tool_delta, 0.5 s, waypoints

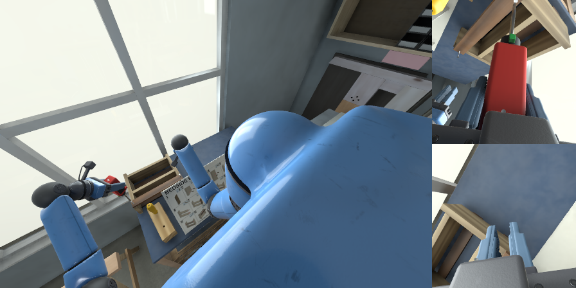R -178 674 538, -7 91 41, 97 15 -18, 17. L -448 600 312, 22 79 57, -93 0 36, 46. Base. Head -55 47. Camera 1761, 0 73 68, 100 0 0

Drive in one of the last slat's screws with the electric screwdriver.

R500500500 L503499504500500500490 B500500500 E500500
